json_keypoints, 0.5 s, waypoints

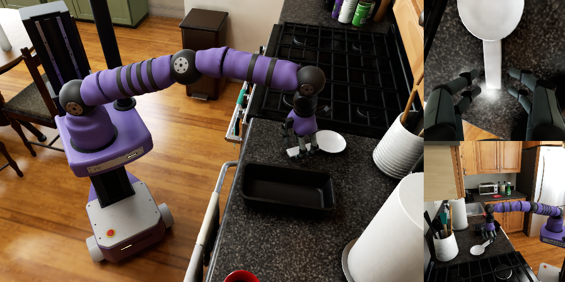R 499 541 39, 2 9 -100, 98 -19 0, 51, tips 18 -34 147, 18 33 147, -18 33 147, -18 -33 147. Camera 942 -18 749, -60 34 -72, 49 87 0
{"arm": {"points": [497.5, 529.7, 158.8, 464.3, 547.2, 39.4, 534.4, 534.0, 39.3], "thumb": [18.4, -34.0, 146.5], "index": [18.4, 33.4, 146.8], "middle": [-18.4, 33.4, 146.8], "ring": [-18.4, -33.4, 146.8]}}

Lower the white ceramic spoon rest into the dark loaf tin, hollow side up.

{"arm": {"points": [497.3, 536.6, 147.6, 469.5, 553.2, 28.2, 529.0, 542.0, 28.1], "thumb": [18.4, -29.0, 146.5], "index": [18.4, 27.5, 146.8], "middle": [-18.4, 27.5, 146.8], "ring": [-18.4, -27.5, 146.8]}}
